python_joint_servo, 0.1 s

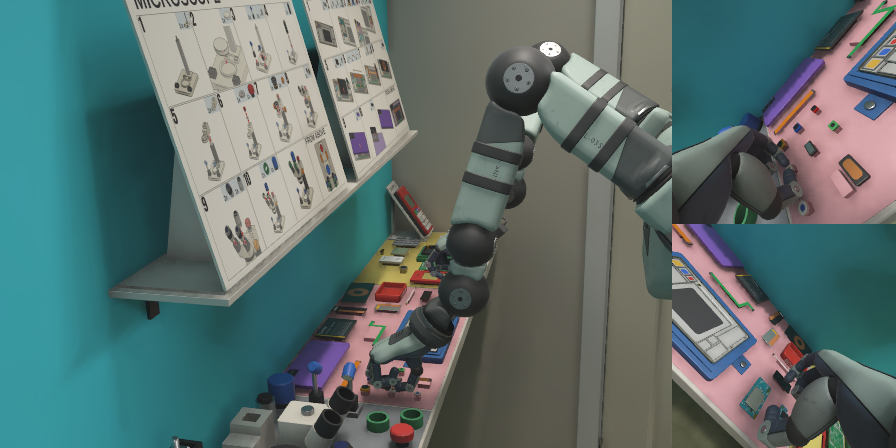R joints 126 26 47 129 55 26 6, 456 -135 50, -1 1 -100, 100 -1 -1, 21, tips 14 16 91, 14 62 91, 5 37 63, -9 34 55. L joints 133 -7 -10 126 -8 33 7, 483 233 7, 6 0 -100, -99 -10 -6, 0, tips 15 -30 90, 16 -47 91, 5 -37 59, -8 -34 53. Torso joints 671. Base. Camera 210 1266 591, 31 -91 -28, -95 -31 -5
right.servo_j([2.206, 0.450, 0.829, 2.256, 0.954, 0.448, 0.102])
right.gripper.move(0.021)
right.move_thumb(0.014, 0.016, 0.091)
right.move_index(0.014, 0.062, 0.091)
right.move_middle(0.005, 0.037, 0.063)
right.move_ring(-0.009, 0.034, 0.055)
left.servo_j([2.318, -0.129, -0.182, 2.193, -0.146, 0.568, 0.122])
left.gripper.move(0.000)
left.move_thumb(0.015, -0.030, 0.090)
left.move_index(0.016, -0.047, 0.091)
left.move_middle(0.005, -0.037, 0.059)
left.move_ring(-0.008, -0.034, 0.053)
torso.move(0.671)
base.move(0.000, 0.000, 0.000)

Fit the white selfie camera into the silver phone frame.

right.move_thumb(0.014, 0.015, 0.090)
right.move_middle(0.006, 0.036, 0.062)
right.move_ring(-0.009, 0.033, 0.055)
left.servo_j([2.334, -0.132, -0.182, 2.202, -0.147, 0.560, 0.122])
left.move_thumb(0.015, -0.035, 0.087)
left.move_index(0.017, -0.043, 0.089)
left.move_middle(0.005, -0.037, 0.057)
left.move_ring(-0.008, -0.034, 0.051)
